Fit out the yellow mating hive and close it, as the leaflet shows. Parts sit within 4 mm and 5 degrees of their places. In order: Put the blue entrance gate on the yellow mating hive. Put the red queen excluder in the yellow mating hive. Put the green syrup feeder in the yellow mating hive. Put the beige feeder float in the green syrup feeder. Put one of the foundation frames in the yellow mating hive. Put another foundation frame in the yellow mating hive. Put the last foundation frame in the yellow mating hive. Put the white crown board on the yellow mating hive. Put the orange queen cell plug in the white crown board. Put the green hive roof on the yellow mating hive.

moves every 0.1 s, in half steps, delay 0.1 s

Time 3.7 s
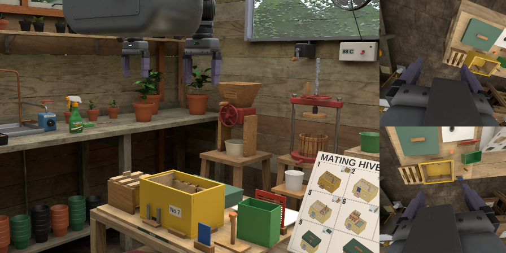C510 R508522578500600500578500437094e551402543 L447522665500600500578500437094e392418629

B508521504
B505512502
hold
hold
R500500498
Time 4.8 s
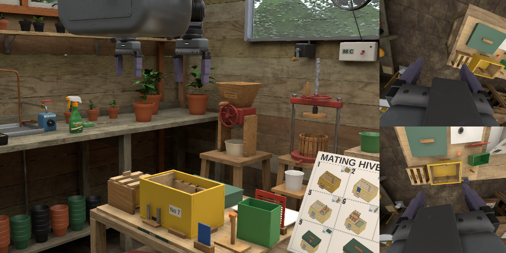C510 R503522586500600500578500437094e548403550 L441522672500600500578500438094e388418634

R482506499501508508500
R474508500501510510500
R468510498501514512500
R460512499501518516500
R454510499501520520500e529538508
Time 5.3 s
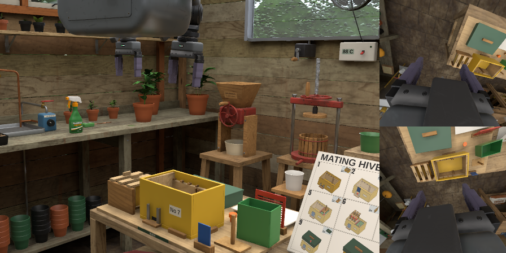C510 R495525586489599501569509428094e551408552 L441522673500600500578500438094e388418634

R448510498500524522500e533544510
R444508498498528524500e531546510
R440506500496532526500e529552510
R436502501494536529500e533558508
R432498501492540533500e534564505
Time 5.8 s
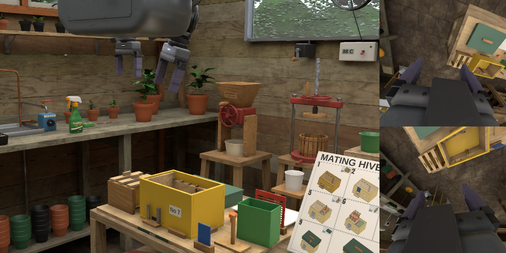C510 R479527586467594505542520412094e560422554 L441522673500600500578500438094e388418634

R432494503491544535500e532570504
R432488507487546537500e534574499
R434484509483550539500e534580496
R439480511479554540500e533584492
R445476514475556542500e529588488
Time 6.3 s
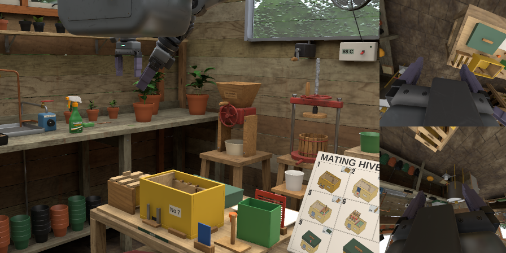C510 R460523588440579515491512401094e569443554 L441522673500600500578500438094e387418634

R451474522471558544500e529596482
R462472527465562547500e524598476
R470474528461564549500e520598470
R482476531459564549500e517600463
R495480534456564549500e511600457
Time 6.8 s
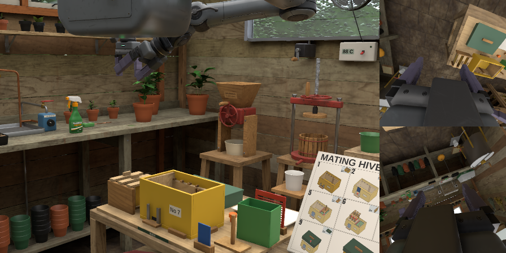C510 R451516595424556534441465427094e575469547 L441522673500600500578500438094e387418634

R507488536452566552500e506600451
R519496535448566554500e502598444
R531504534446568554500e497596436
R540516531446568554500e493590432
R548530525444568554500e489586427
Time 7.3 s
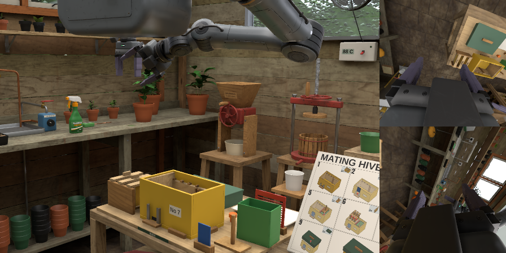C510 R457516605430541559449414499094e575496531 L441522673500600500578500438094e387418634

R555540518442568554500e484580421
R563550511444568554500e480572417
R568562501444568554500e480566413
R569572487444568552500e475560412
R568580477446568550500
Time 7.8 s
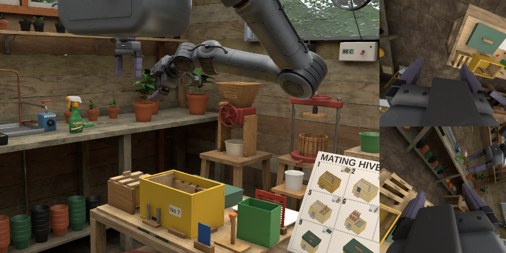C510 R475531606453547574518422561094e569515507 L441522673500600500578500438094e387418634

R568586465447570548500
R565588453449570544500
R562590439451568540500
R559590429453566538500
R552588422456566533500
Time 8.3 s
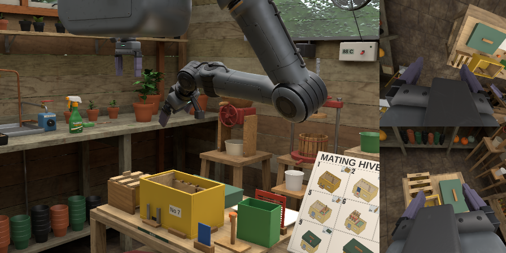C510 R493556591477569569582475552094e562523483 L441522673500600500578500438094e387418634

R548584414458566529500
R541578407460562525500
R537572403462560523500
R533564401463558519500e477492434
R529556402467554514500e484488443
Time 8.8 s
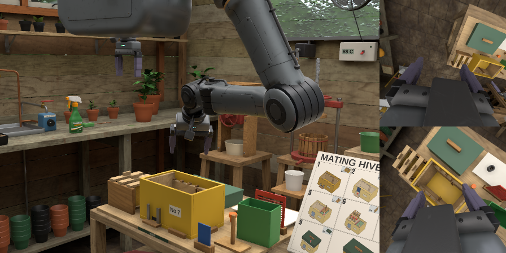C510 R504577565494588547600508498094e553524462 L441522672500600500578500438094e387418634

R525550404469550510500e484488445
R519544406471546508500e482488449
R518536412474542506500e485484455
R514528419476538504500e487484461
R511524425478534502500e490486467
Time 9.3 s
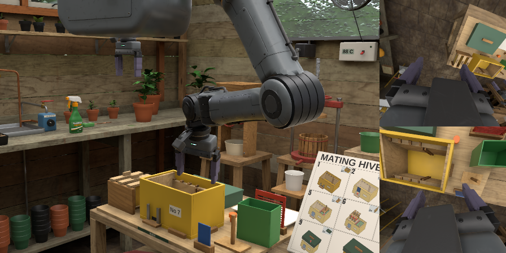C510 R509588540502597523588509453094e549519448 L441522672500600500578500438094e387418634

R509520433482530501500e492488471
R508514441484526501500e494488474
R506510451486520499500e495488480
R505508462490516499500e495490484
R502506470492512501500e495494486
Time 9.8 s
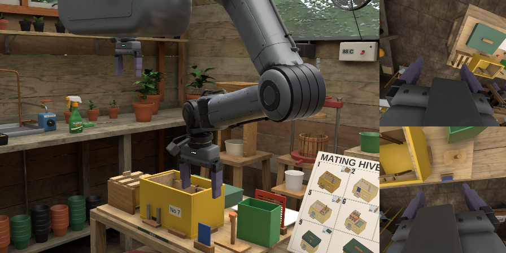C510 R511592525505600508575502433094e547516441 L441522673500600500578500438094e388418634

R503502480494508500500e497498492
Re498498496
R498502498e498500498
R498502500500500500500
R500500500
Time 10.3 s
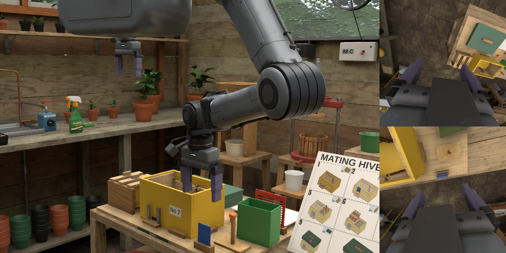C510 R511593522505600506572500431094e547516440 L441522673500600500578500438094e388418634

hold
R500496500500500500466
R500490500
R500504500
R500540500
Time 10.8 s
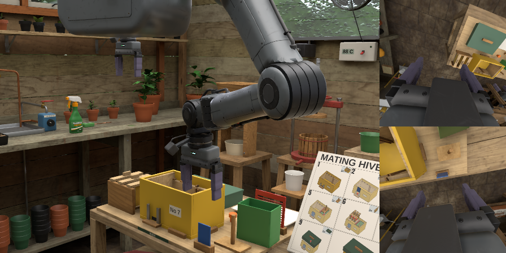C510 R511592522505600506572500431094e547516440 L441522672500600500578500438094e387418634

R500568502
R500574502
R500564498
R500542500
R500520500
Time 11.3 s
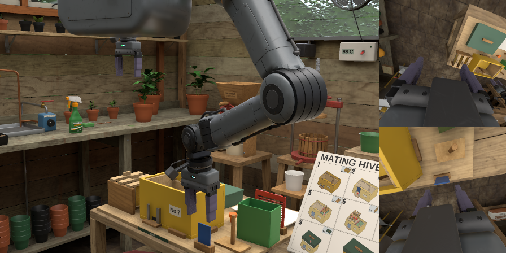C510 R511609522505600505572500431060e549519446 L441522673500600500578500438094e388418634

R500508500
hold
hold
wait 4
R500516500
R502532502500498500500
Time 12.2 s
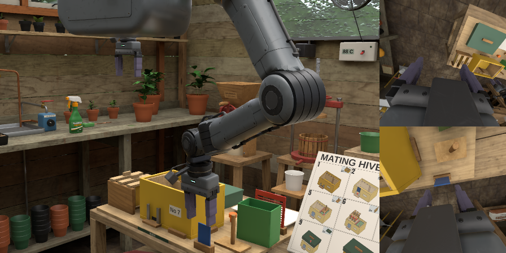C510 R511611522505600506572500431060e549519447 L441522673500600500578500438094e387418634

R500536502
R498532500500500500473e499508516
R500520500e503506512
R502510502
hold
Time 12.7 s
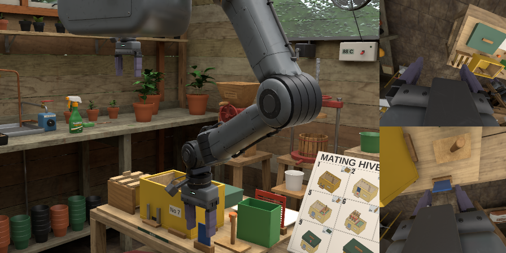C510 R511618522505600506572500431060e548521450 L441522673500600500578500438094e387418634

hold
hold
hold
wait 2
R500476500
R496452502
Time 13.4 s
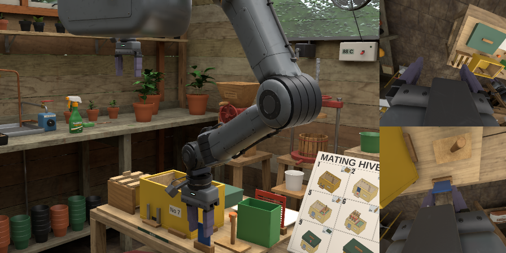C510 R511618522505600506572500431043e549521449 L441522673500600500578500438094e387418634

R483440513
R464440531502500502500
R445448548504500502500
R434460557
R427468566502500502500
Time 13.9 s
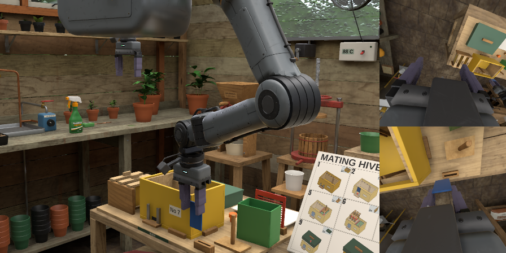C510 R502603530504600507572502431043e547524455 L441523672500600500578500438094e387418634

R425476568502500502500
R427484568504500502500
R431488571504500502500
R433496575502502502500
R439502577502502502500
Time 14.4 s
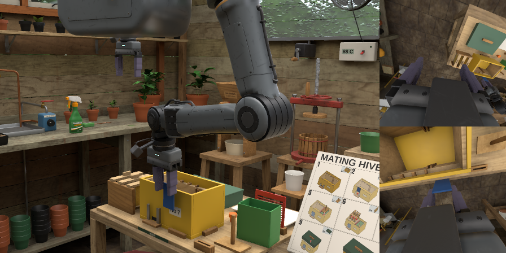C510 R482598549503599510572505431043e535533476 L441522672500600500578500438094e388418634

R457508567504500502500
R474514554
R488516531
R497514512
R502510500
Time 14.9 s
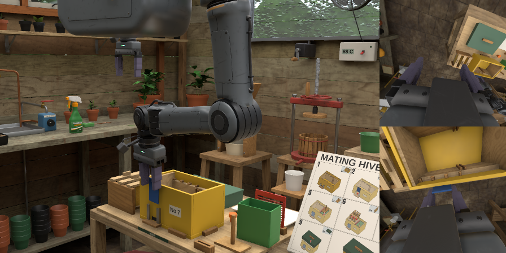C510 R473601564503599512572506431043e527535486 L441522673500600500578500438094e387418634

hold
hold
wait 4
R500502502500500502500
R500506502
R502510500
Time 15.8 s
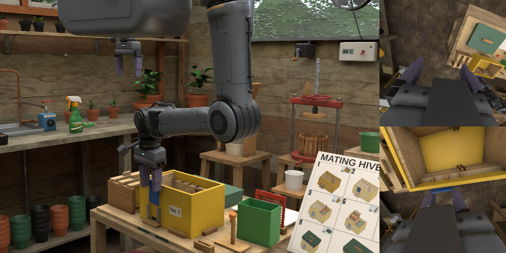C510 R474602564502599512572507431043e527535486 L441522673500600500578500438094e387418634

R502514498498500500500
R500522502494500494500
R494530504489500491500
R496538504
R498544502496500500500
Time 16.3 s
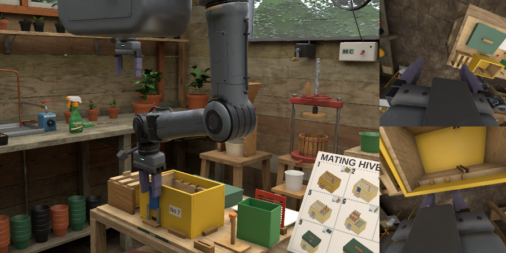C510 R473608564506600507572501431043e523536490 L441522673500600500578500438094e387418634

R502538500
R500526500
R498512500
hold
hold
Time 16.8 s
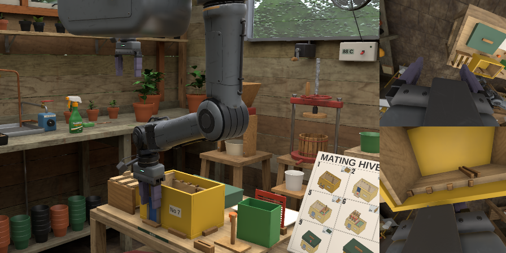C510 R473616565505600506572500431043e521536491 L441522673500600500578500438094e387418634

hold
R500500498500500500514
hold
hold
hold
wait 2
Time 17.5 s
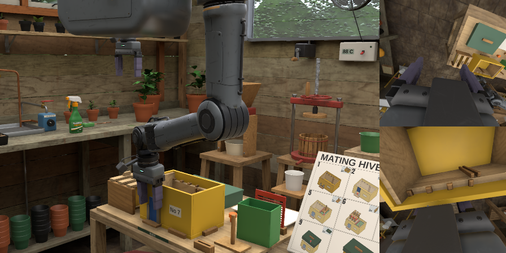C510 R473616564505600506572500431057e521536490 L441522673500600500578500438094e387418634

R496490498
R491474491
R489454487500506500500
R489430487500518502500
R493412486500526502473
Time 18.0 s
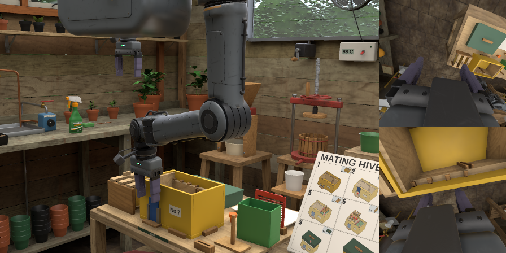C510 R471605562505600506568501426057e523536488 L441522673500600500578500438094e387418634

R499400486500532504500
R513396487502536506500
R525396486502536506500e527496484
R543404489502536506500e526496478
R564416491502538506500e528494472
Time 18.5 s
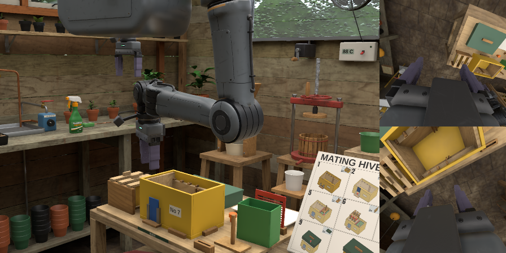C510 R476577558501600507540506409057e530535483 L441522673500600500578500438094e387418634

R582434494500538506500
R596456499500536506500
R606478502500536506500
R611496504500536504500
R611512506498536502500
